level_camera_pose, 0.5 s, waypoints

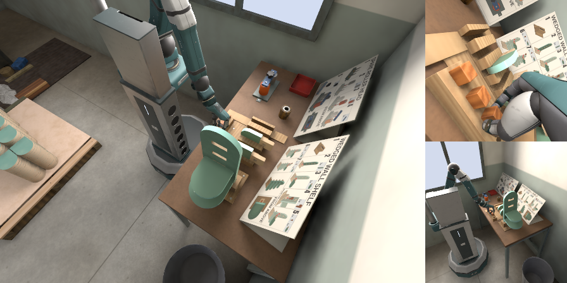R 17 842 548, -12 94 -31, 87 -4 -49, 7, tips 15 32 124, 16 64 125, 6 43 71. Base. Camera 900, -1 87 49, 100 2 0
R504710387488594469587496451007t500500500i500500500m500500500 B500500500

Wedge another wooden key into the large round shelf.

R504707387487594469587496451000t501513496i502487496m500500495
